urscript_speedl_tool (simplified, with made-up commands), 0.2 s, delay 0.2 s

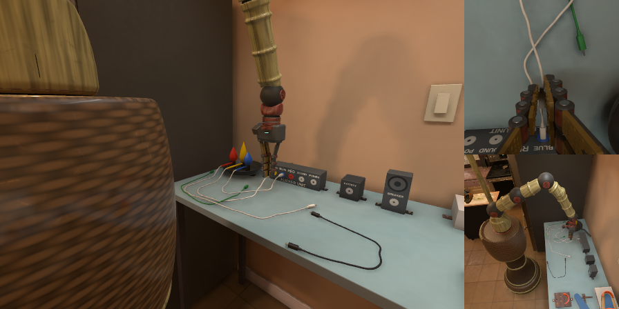R 139 259 768, 0 100 -1, -73 1 69, 9. Base. Camera 322, 0 24 97, 100 0 0

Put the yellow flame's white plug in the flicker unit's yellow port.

speedl(in_tool([-0.078, 0.037, 0.033, 0.01, 0.01, -0.01]), a=5)
rq_move(255)
set_base([0.000, 0.000, 0.00])
